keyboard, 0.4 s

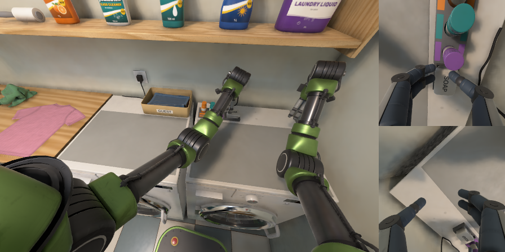R 519 444 514, 0 100 0, -66 0 -75, 62, tips 0 -40 145, 12 39 146, -12 39 146. L 218 511 617, 0 100 -1, 14 1 99, 25, tips 0 22 145, 12 -20 146, -12 -20 147. Base. Camera 583, 0 73 69, 100 0 0

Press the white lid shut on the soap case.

L> d25 w6
